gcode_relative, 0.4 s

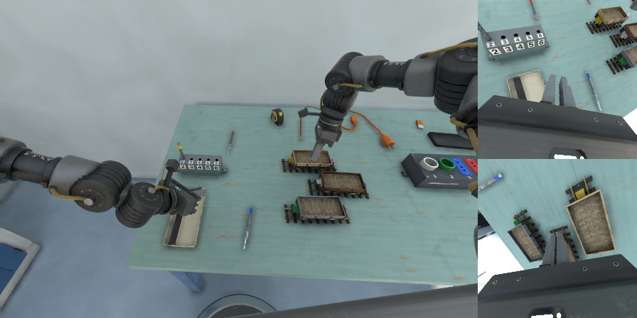R 560 -318 949, -23 17 -96, 90 -34 -28, 1. L 463 72 947, 53 -50 -69, -66 -75 4, 9. Base. Head -6 50. Camera 127 -9 1484, 64 -7 -76, -11 -99 0

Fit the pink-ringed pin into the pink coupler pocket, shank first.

T1 G91 G1 X28.3 Y-75.5 Z-14.2 A-6.4 B-9.5 C10.1 S4.1
T2 G91 G1 X1.2 Y3.4 Z-0.3 A0.3 B0.4 C0.3 S9.7
